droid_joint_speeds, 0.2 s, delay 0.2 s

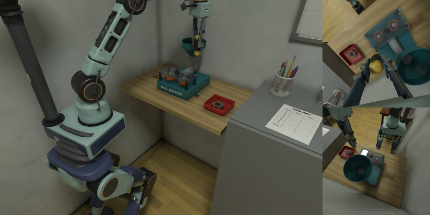R joints 24 33 -3 52 1 95 5, 548 -246 1098, 0 -1 -100, 51 86 -1, 32. Torso joints 260. Base. Camera -446 -622 1425, 70 43 -57, 50 -86 -2

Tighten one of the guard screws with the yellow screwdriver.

[0.20, 0.06, 0.37, -0.07, -0.18, 0.06, -2.07, 0.84, 0.000, 0.000, 0.000, 0.00]
